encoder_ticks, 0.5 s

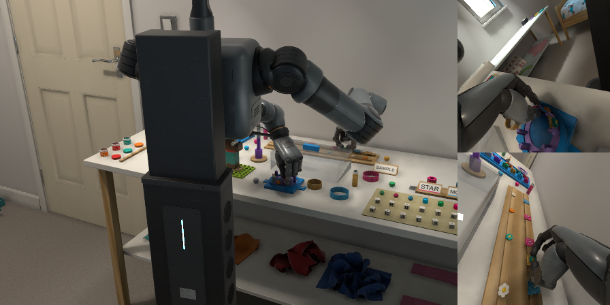R joints 22 46 -17 78 77 -63 -48, 603 -346 19, 1 1 -100, 63 78 1, 2, tips 16 33 107, 25 57 110, 6 45 63, -14 43 56. L joints 74 15 -96 106 93 -38 -40, 244 -193 38, -4 -6 -100, 70 71 -6, 0, tips 16 -36 124, 24 -56 125, 6 -45 64, -14 -43 56. Torso joints 651. Base. Camera -1179 -463 725, 88 29 -38, 30 -95 -3
2297,2575,1856,2938,2922,1328,1500,2,16,33,107,25,57,110,6,45,63,-14,43,56,2894,2221,957,3259,3107,1618,1590,0,16,-36,124,24,-56,125,6,-45,64,-14,-43,56,651,0,0,2048

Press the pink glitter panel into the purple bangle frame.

2298,2574,1855,2936,2922,1328,1499,5,16,30,107,25,59,110,6,45,63,-13,43,56,2894,2221,958,3258,3108,1618,1590,0,20,-47,120,23,-45,121,6,-45,64,-13,-42,57,651,0,0,2048
